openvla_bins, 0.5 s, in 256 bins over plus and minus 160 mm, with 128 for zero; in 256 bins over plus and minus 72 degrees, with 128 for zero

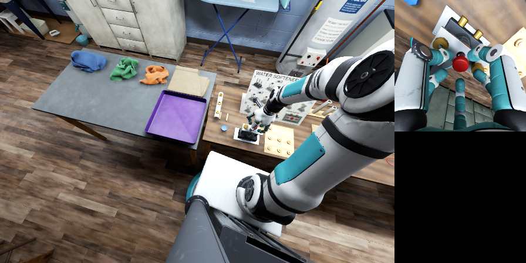R 339 -34 783, -2 43 90, 85 48 -21, 47, tips 0 -32 146, 30 -9 146, 18 26 146, -18 25 146, -29 -10 146. Base. Camera 1674, 0 -40 -92

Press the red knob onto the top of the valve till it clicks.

128 100 62 152 136 125 144 128 113 128 141 124 128 136 139 128 119 139 128 115 124 128 128 128 128
